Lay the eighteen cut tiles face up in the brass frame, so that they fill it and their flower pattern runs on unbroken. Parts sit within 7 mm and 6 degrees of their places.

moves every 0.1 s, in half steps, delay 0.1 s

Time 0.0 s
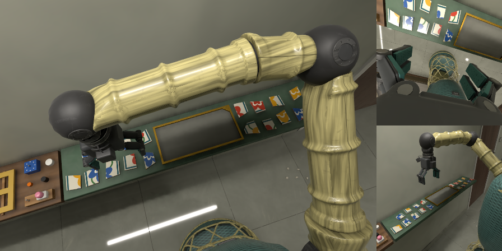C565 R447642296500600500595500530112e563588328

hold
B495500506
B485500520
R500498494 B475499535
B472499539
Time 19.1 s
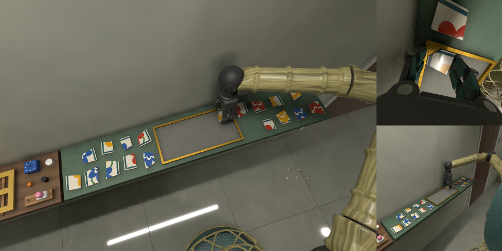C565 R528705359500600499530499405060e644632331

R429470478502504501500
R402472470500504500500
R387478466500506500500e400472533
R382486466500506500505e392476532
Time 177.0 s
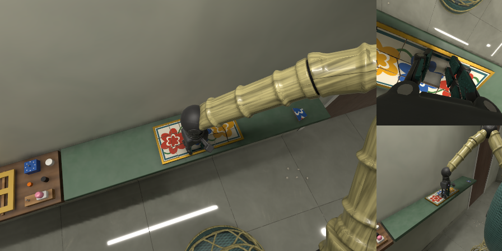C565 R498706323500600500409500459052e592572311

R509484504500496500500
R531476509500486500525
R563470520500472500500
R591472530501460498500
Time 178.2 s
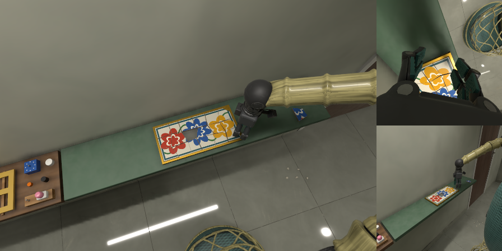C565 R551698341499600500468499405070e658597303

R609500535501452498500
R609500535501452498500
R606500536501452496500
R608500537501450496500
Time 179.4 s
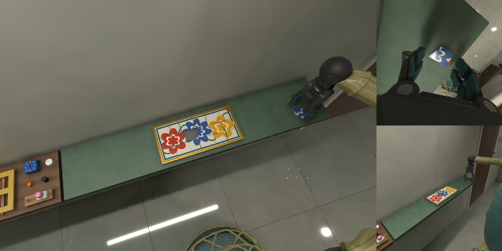C565 R608700360500600500553500415070e698654282

hold
hold
R498498499
hold
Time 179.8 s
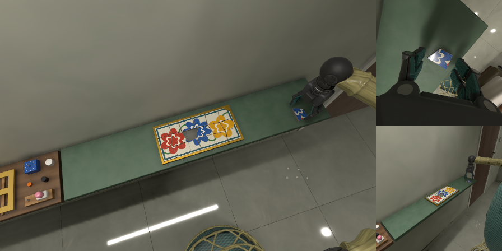C565 R608701360501600500554500416070e699655282

R502506501
R500514500
R498520499
R497524497e502520501
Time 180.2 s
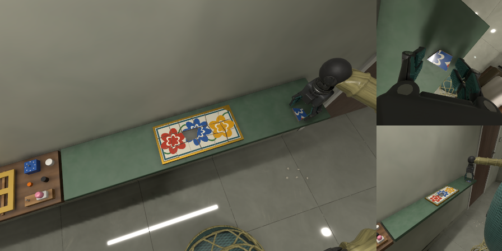C565 R609703361500600500554500416070e699656281

R499524497
R500522500
R498512499
R496504499
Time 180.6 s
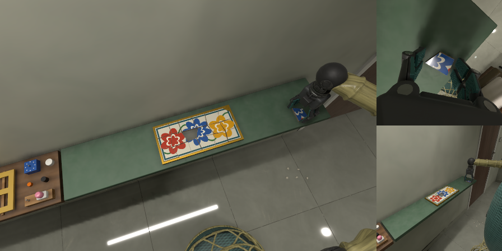C565 R609708361501600500554499416070e699658281

R498500499
hold
R500500500500502500487
hold
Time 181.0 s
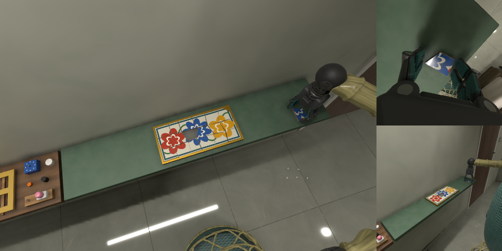C565 R609708361500600500553500415064e699658281

hold
hold
R499498497
R499492497500498500496
R498484499
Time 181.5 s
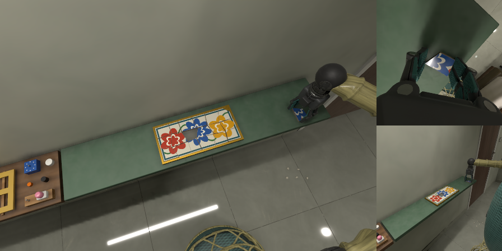C565 R609708361500600500553500415060e699658281

R498476499
R498474499
R500482500
R500492500
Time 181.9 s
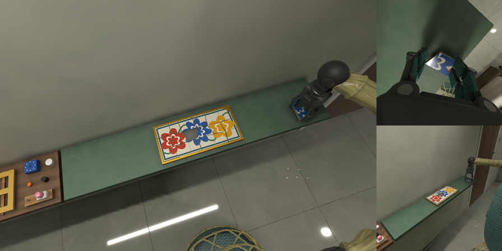C565 R609704361500600500554500416060e699657282

hold
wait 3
R498498499
R496498499
hold
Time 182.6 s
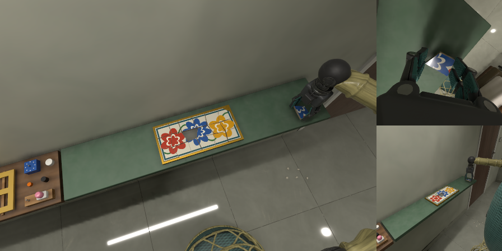C565 R608703361500600500553500416060e699657282

hold
hold
R493492497500504500500
R481484495500508500500
R450480490501520498500e482458525
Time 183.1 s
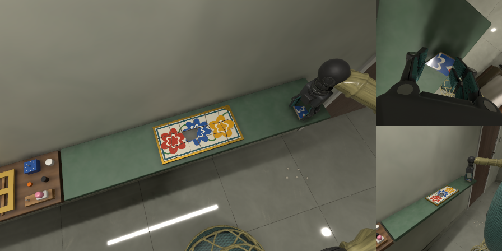C565 R607702360500600500552500414060e698656282

R419480482501532498500e468430539
R397484478500538500500e457408546
R389484477501542503500e445402550
R385490476501544503500e438408551
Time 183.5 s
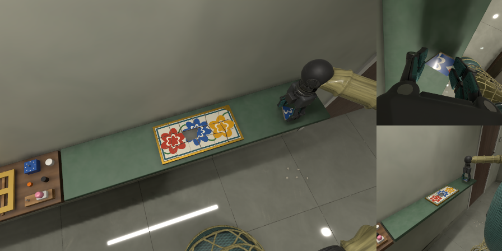C565 R587699356501600500526500404060e688636293

R387496476499544502500e431416553
R389500477499544502500
R389500477501544503500
R387498476501544503500
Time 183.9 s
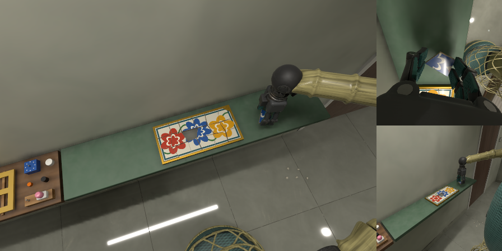C565 R563699351501600500494500400060e671617304

R387496477501544503500
R388498479501544503500
R389498477501544503500
R389498477501544503500
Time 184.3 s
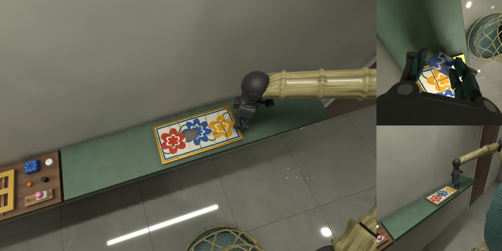C565 R539699346501600501462501407060e649602314

R387498476499546502500e390454535
R386498478499546502500
R388500479501544503500
R391502478501542503500
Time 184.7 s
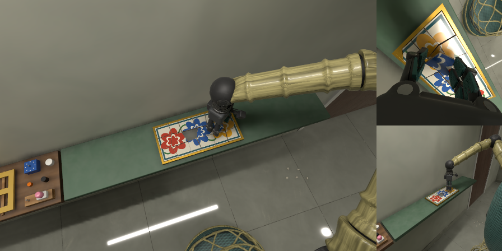C565 R515699341501600500434501425060e623592321

R398506481501540503500
R416510485501534503500
R438512489501526503500
R463512495501514503500
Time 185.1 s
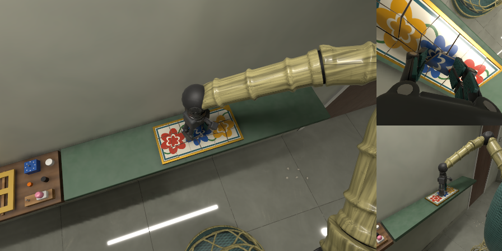C565 R498701338501600500419501442060e606588323

R484508498499506502500
hold
R500500500
hold
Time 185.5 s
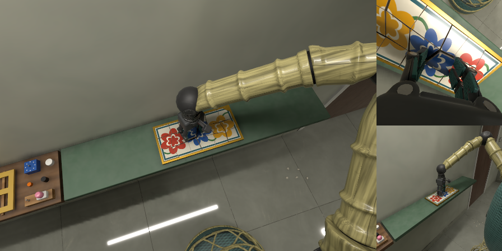C565 R495703337500600500416500446060e601588323

hold
R500504500
R500508500
R500510500
R500510500
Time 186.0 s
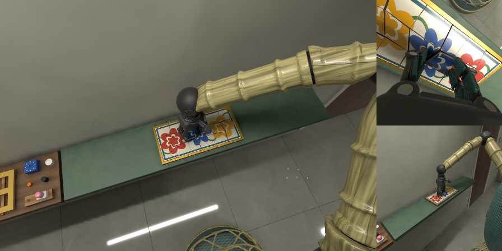C565 R495704337500600500416500446060e600588324

R500510500
R500510500
hold
R498502499
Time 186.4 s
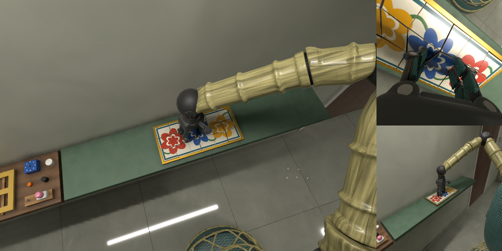C565 R495706337500600500416500446060e600589324

hold
hold
hold
R500500500500500500514
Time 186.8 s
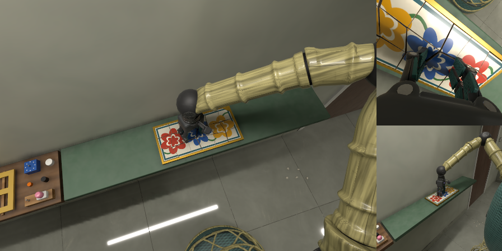C565 R495706337500600500416500446060e600589325

R500500500500500500504
hold
hold
hold
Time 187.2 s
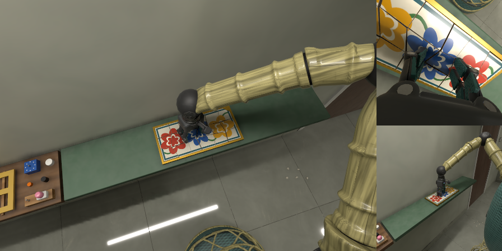C565 R495706338500600500416500446064e600589325

hold
R501498498
R501494498501496498500
R505486498501482498500
R510472497500464500500
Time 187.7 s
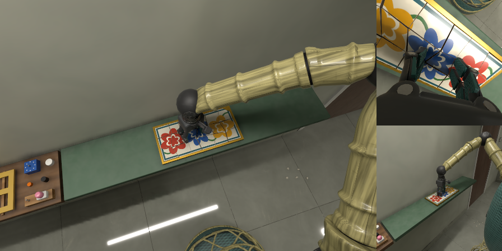C565 R495705337501600500419501441064e601589324

R514462497500450500540
R516458497500444500540
R516456497500440500540
R516454497500440500530
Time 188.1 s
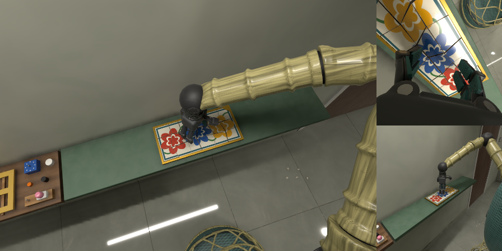C565 R498697337500600501444501417094e607590324

R519454496498440499500
R517456496498440499500
R516456497501440498500
R516456497501440498500
